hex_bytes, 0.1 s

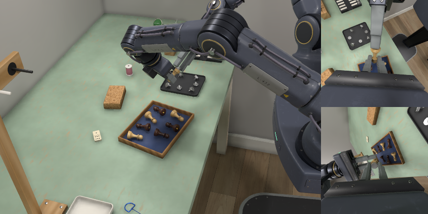R 28 691 1056, -62 59 -52, 55 80 25, 20. L -6 720 1028, 42 84 34, 63 0 -78, 16. Camera 1670, -3 63 77, 100 5 0

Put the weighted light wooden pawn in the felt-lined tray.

800800800800800800E22800800800800800800FED
